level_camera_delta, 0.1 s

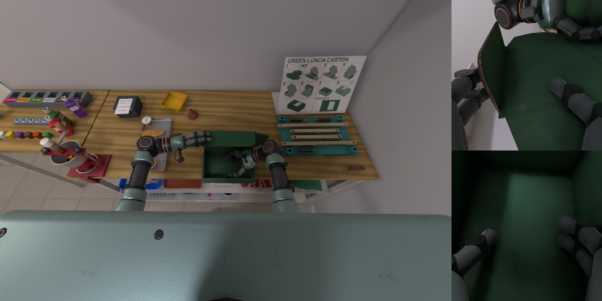R 23 739 310, -72 70 0, -9 -9 99, 70, tips 0 -43 145, 12 43 147, -12 45 146. L -77 574 358, 98 9 20, -14 95 28, 66, tips 0 36 145, 12 -49 147, -12 -44 147. Base. Head 1 62. Camera 760, 0 88 47, 100 0 0

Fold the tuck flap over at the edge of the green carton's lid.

R500513497501500498501t500499501i500500500m500498500 L490474500487497499491t500506500i500503500m500501500 B500500500
